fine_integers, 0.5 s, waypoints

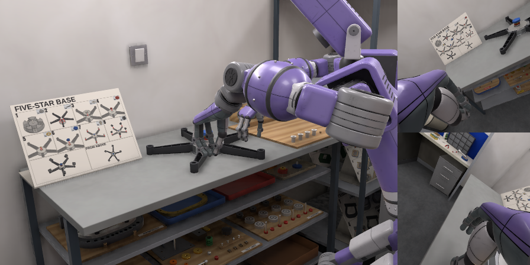R 458 -169 102, 0 0 -100, 48 87 0, 54, tips 15 12 124, 24 81 125, 6 81 125, -10 40 66. L 379 338 223, 0 0 -100, -97 24 0, 0, tips 14 -41 123, 22 -50 125, 4 -50 125, -13 -51 122. Base. Camera -57 1268 582, 44 -85 -29, -90 -44 -4
45755,-16878,10238,7858,30401,-17,5396,1539,1227,12442,2357,8114,12539,613,8132,12516,-987,4028,6586,37917,33797,22251,-19385,24718,45,0,1396,-4118,12317,2170,-5021,12541,417,-4968,12502,-1299,-5108,12168,0,0,0

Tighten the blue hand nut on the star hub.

45818,-16895,10194,8075,30357,36,5401,1540,1236,12444,2356,8158,12538,611,8165,12514,-990,4043,6555,38001,33795,22219,-19284,24858,31,7,1489,-4355,12254,2130,-4760,12470,428,-4856,12443,-1300,-5102,12170,-347,33,-182
